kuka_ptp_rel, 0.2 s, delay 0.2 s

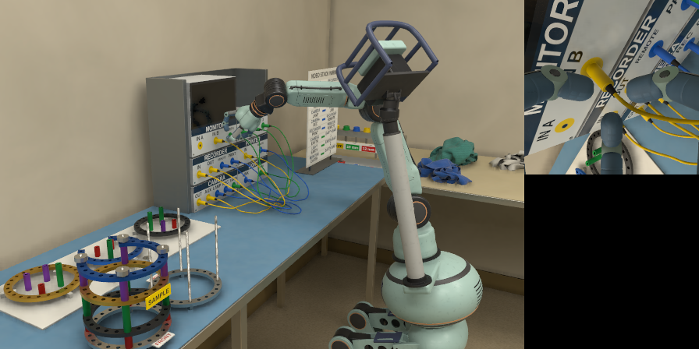R joints -38 2 75 -45 56 -127, 579 222 254, 76 -4 -65, -65 7 -76, 28, tips 0 -23 133, 18 10 132, -19 11 132. Torso joints 34. Base. Camera -362 1648 606, 47 -84 -28, -87 -49 0

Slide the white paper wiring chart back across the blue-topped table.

PTP_REL {A1 3.44, A2 -4.06, A3 3.04, A4 1.32, A5 3.74, A6 12.44}
GRIP(38.4)
SET_middle({middle_x 0.2, middle_y -0.9, middle_z -0.4})
